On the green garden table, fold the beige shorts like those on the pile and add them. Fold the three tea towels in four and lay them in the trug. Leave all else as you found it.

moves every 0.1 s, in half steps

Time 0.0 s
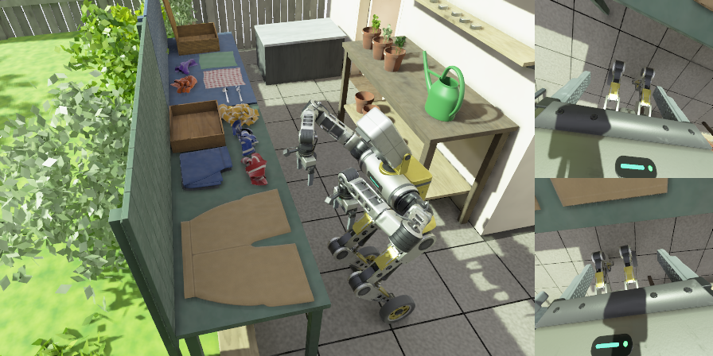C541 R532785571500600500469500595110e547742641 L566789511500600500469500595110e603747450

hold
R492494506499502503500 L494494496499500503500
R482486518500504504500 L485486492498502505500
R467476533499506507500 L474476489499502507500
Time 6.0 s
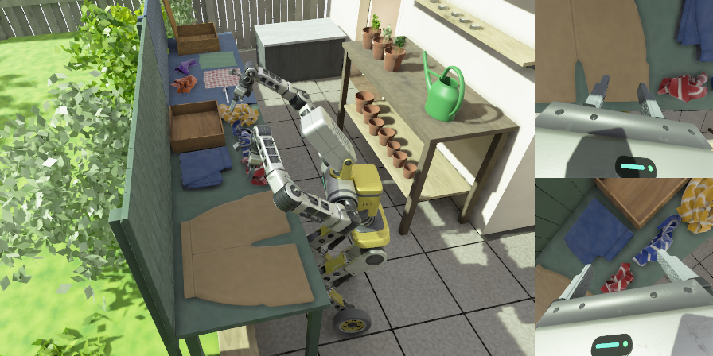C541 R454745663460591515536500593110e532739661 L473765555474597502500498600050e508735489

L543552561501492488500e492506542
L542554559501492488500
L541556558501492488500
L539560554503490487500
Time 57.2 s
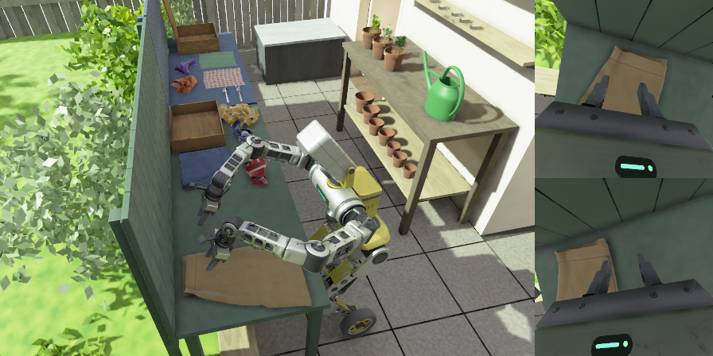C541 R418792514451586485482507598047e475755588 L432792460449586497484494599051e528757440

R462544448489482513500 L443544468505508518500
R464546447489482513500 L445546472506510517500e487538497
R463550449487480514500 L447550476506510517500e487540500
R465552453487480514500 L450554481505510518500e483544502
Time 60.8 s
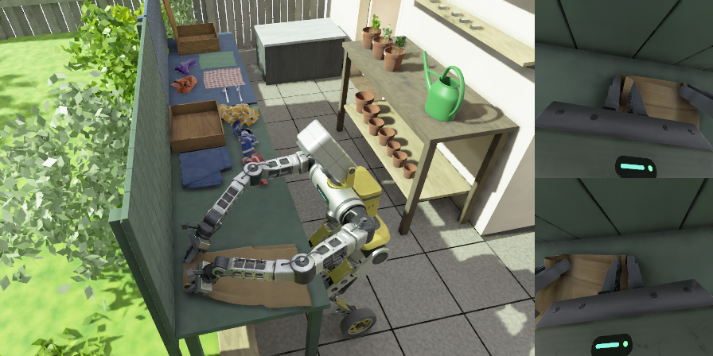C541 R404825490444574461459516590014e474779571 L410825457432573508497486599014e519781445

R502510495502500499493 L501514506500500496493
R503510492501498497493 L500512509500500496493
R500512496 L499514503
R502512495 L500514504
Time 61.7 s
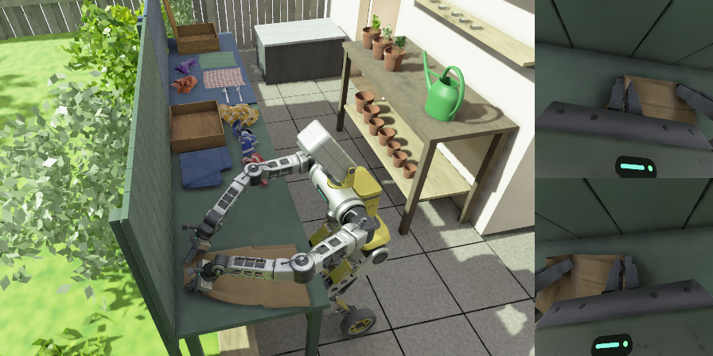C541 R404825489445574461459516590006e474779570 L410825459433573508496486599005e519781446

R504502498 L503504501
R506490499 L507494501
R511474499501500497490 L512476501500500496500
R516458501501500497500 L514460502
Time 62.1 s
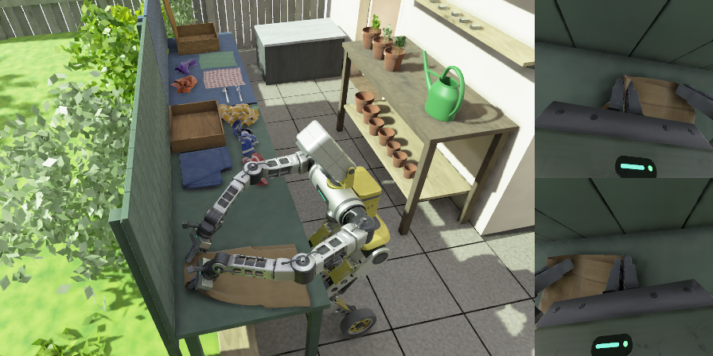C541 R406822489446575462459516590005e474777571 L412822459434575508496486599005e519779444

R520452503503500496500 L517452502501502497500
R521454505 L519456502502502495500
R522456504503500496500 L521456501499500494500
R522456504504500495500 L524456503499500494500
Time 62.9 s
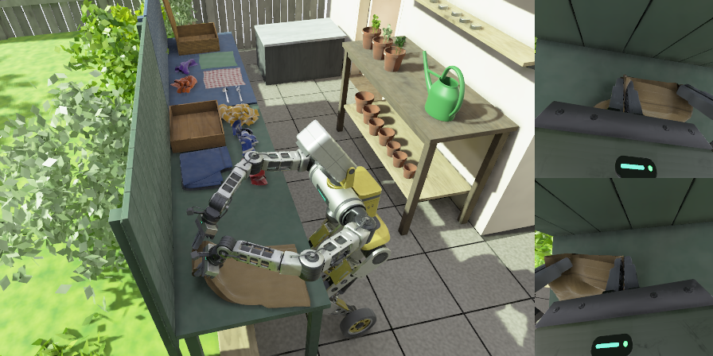C541 R416804491450579465460515590005e474766575 L422804460440579508496487599005e524769440

R508490503502500499500 L509490500
R503496501
hold
L500500500
hold
R500500500
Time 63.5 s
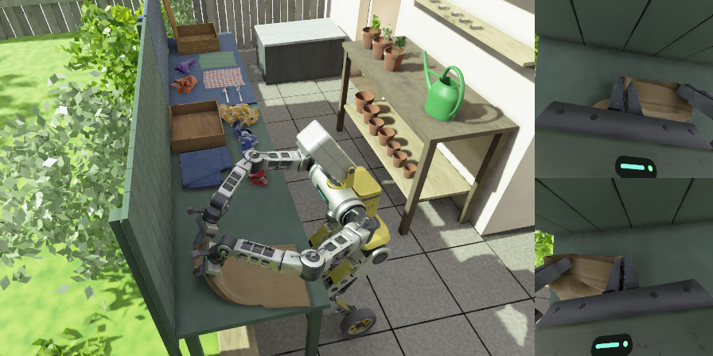C541 R416803491450580465460514591005e474765575 L422803460440580508496487599005e525768439

R507492501498500501500 L507492501499500503500
R515482503 L515482503
R524470508497500504500 L525470505500500504500
R532466510496500506500 L535464507501500506500
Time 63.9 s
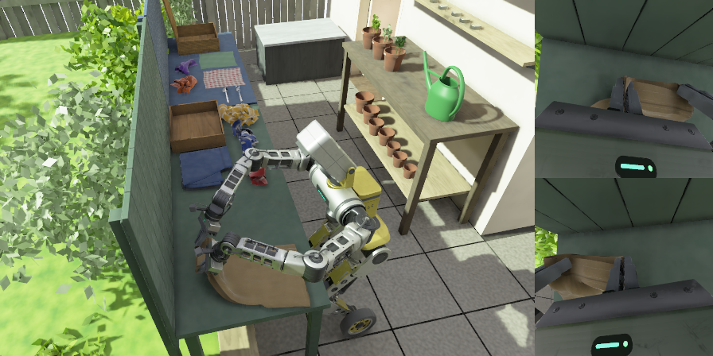C541 R419800492449578464460515590005e474763578 L425800461438578508496487599005e528766437

R541466510495500507500 L542464508500500509500
R544470511496500505500 L544468507500498509500
R546476510497500504500 L545474508
R547480512 L548480509501500502500e537486476
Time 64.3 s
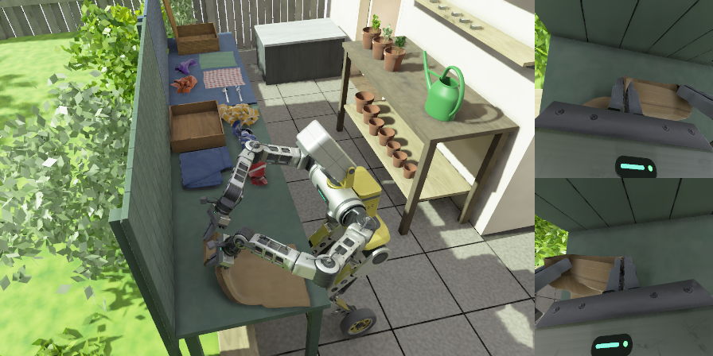C541 R429793494446575462459516590005e474758585 L435793463434575508496486599005e536764430

R549486513498500501500 L552486509e540484477
R549488513 L551490507e536492479
R543494509 L541494506
R530496507 L530496502
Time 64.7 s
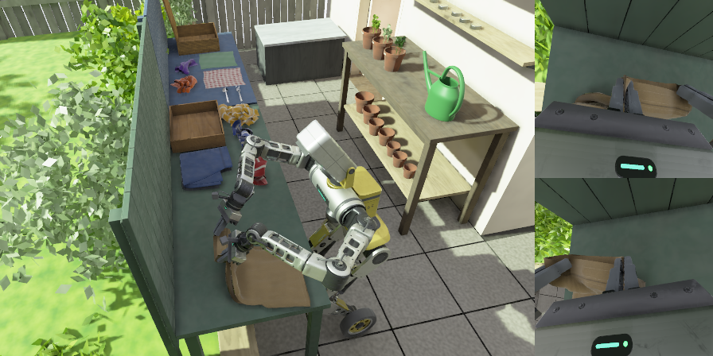C541 R439791496445574461459517590005e475755589 L445791465433574508496486599005e544762426

L516500501
R504500503
L499502498
R500500500
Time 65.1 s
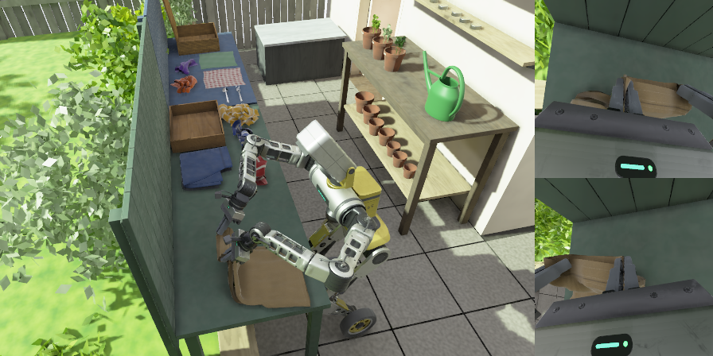C541 R441791497445574461459517590005e475754590 L447790465434574508497486599005e545762425

hold
hold
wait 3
B495500501
B484500503
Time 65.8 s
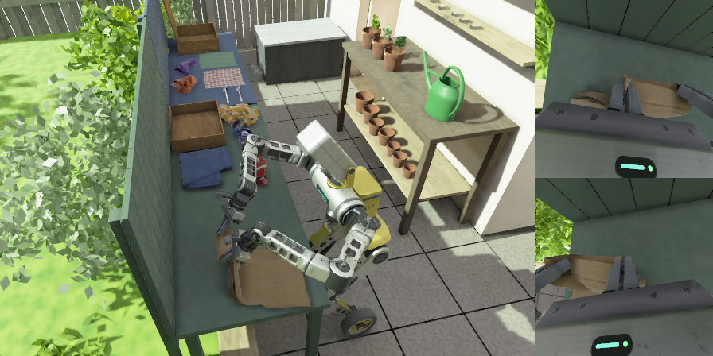C541 R442791497446574461459517590005e476754590 L448791465434574508496486599005e546762425

B469500504
B456500506
B446500507
B441499509
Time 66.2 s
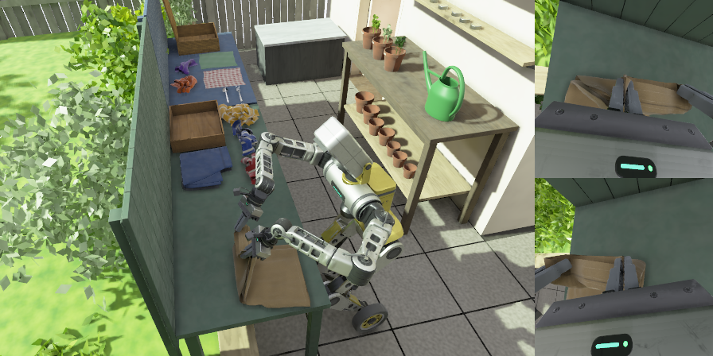C541 R462791501446574460457517589005e491754594 L469791469434574507494486599005e564762430

B440499509
B443499508
B450500507
B461500506
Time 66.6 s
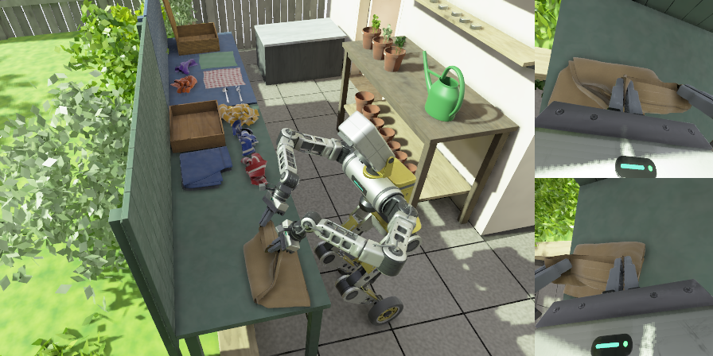C541 R485790506447574459455517588005e514754600 L493790475433574505492486599005e590762438

B474500504
B488500502
hold
hold
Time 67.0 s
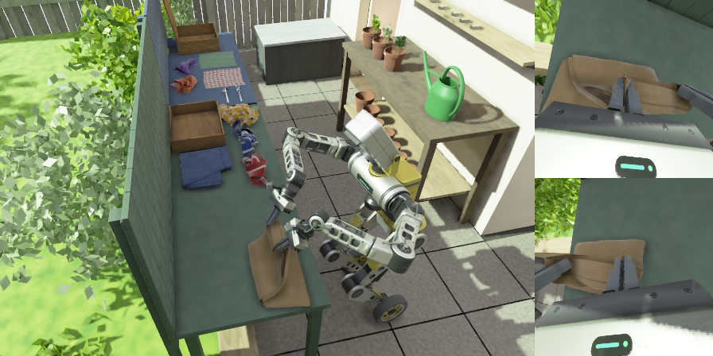C541 R490791507447574458455517588005e520754602 L498791476433574505492486599005e598762440

hold
hold
hold
R500500500 L500500500500500500500
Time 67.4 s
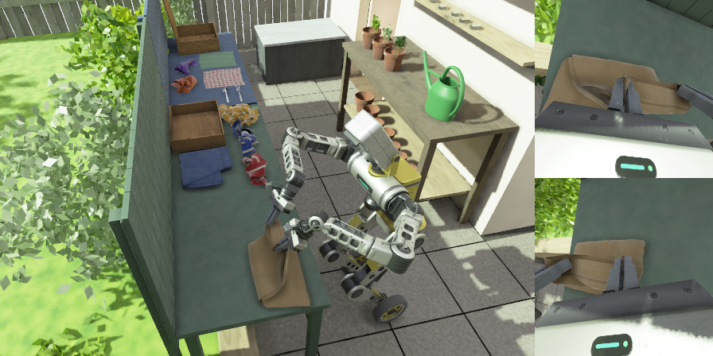C541 R490791507447574458455517588005e520754601 L498791476433574505492486599005e598762440

hold
R503502501500500500500 L502502499
R510506502499502503500 L509506500499500503500
R517510502498502505500 L516510501498500505500
R526514502497502508500 L523514502500500509500
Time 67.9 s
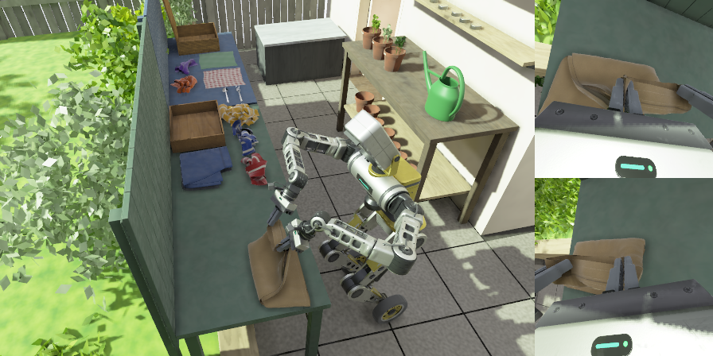C541 R492792507445573458455517588005e520754602 L500792476432573505492486599005e600763439

R530520502496504509500 L528520501499500512500
R531524504494504510500 L530522501499502512500
R531524504497504511500 L529522503498502510500
R531524504497506511500 L528524501498500510500
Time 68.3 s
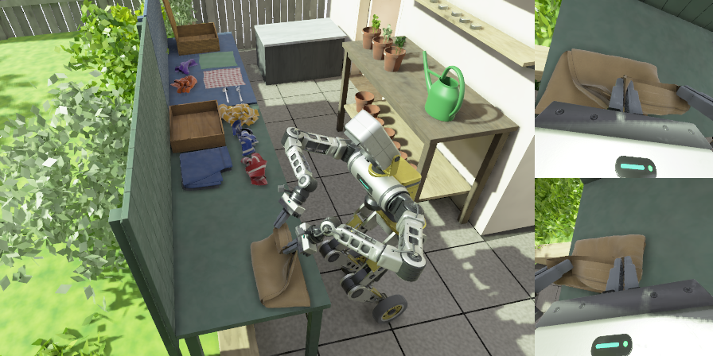C541 R499796508439567458457517589005e520754602 L506796476426567505494486599005e607767435

R533524503496506509500 L528524501499500512500
R531526504496504509500 L528526501499502512500
R529526503497504511500 L526526502499502512500
R529526503495504512500 L523526502500500513500
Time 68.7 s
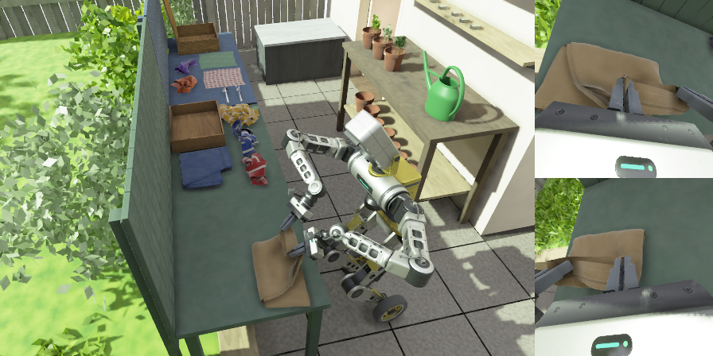C541 R505802508432560458459516590005e520756599 L511802477420560506496486599005e615772433

R528526501494502514500 L523526502498498514500
R526528502494502514500 L523528502498498514500
R526530502496502513500 L523528502499498516500
R526528502495502512500 L523530502499498516500
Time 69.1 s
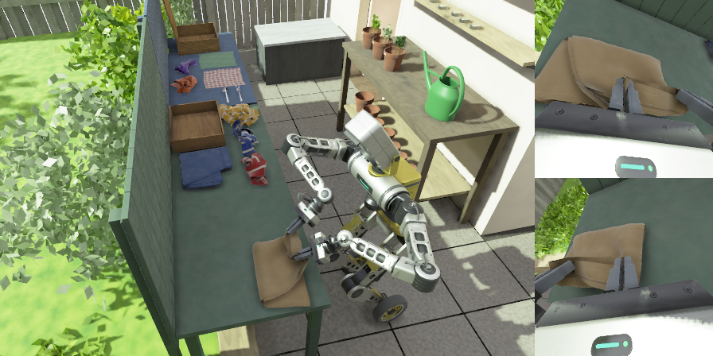C541 R511808509426551457459516590005e520758593 L517808477414551504496486599005e621778431

R526528502493504513500 L523530502498498514500
R524530503494504514500 L521530501500498513500
R521528502494502514500 L518526500500498513500
R516524501496502509500 L513522500499498512500
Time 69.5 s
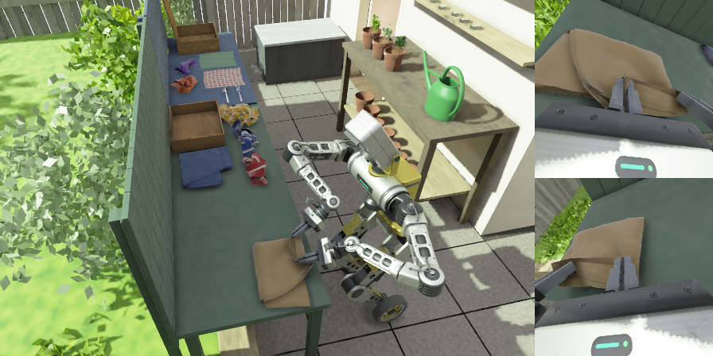C541 R516814509420541456459516590005e520763586 L521814477409542503496486599005e627783431

R512516501498500505500 L510514502499498507500
R504508500499500503500
hold
hold
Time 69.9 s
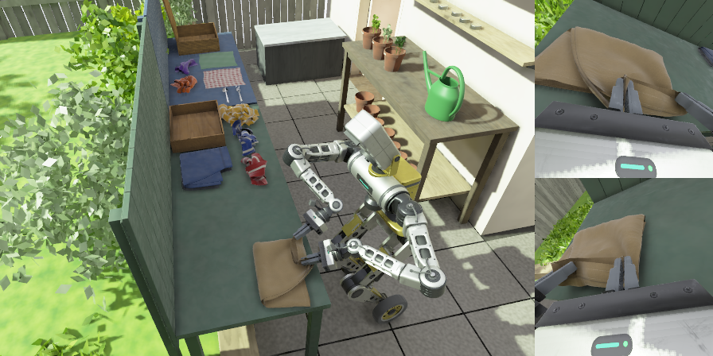C541 R518816509419538456459516590005e521764584 L522816478408539502496486599005e628785431

L500502500
L500502500501500502500
hold
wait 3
R498500501
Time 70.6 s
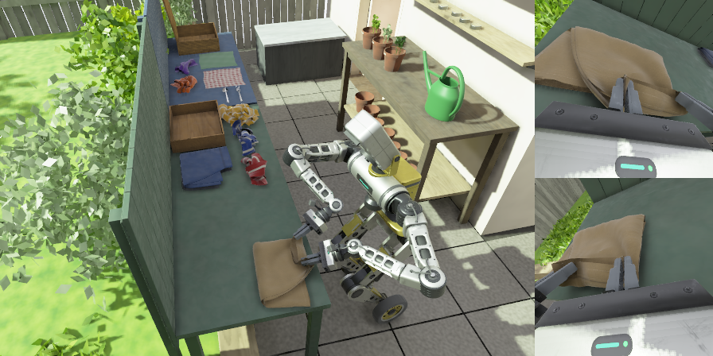C541 R517816509419538456459516590005e521764584 L522816478408538502496486599005e628785431

hold
hold
hold
R493498499 L493496499
R485494497 L485492497
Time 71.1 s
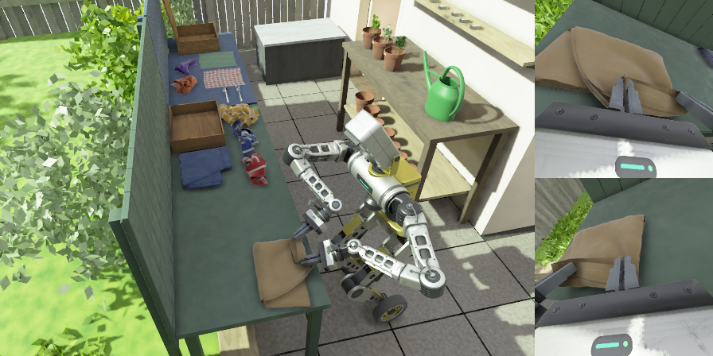C541 R517816509419538456459516590005e520764585 L522816478407538502496486599005e628785431

R476490497 L475488495e479486499
R470486495 L468486494e473484500
R466486495 L466484495e472494503
R466486495 L466486495e471498504
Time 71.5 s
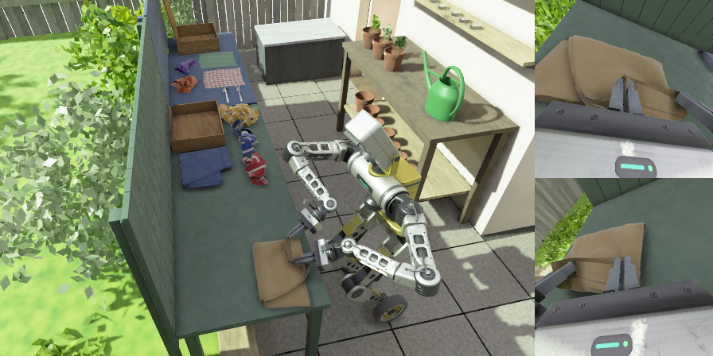C541 R511813508419539456459516590005e520762588 L516813477407538502496486599005e623783431

R466486495 L465488493e471494504
R468486494 L466486495497500499500
R473486496 L473486496
R480492497 L482490496
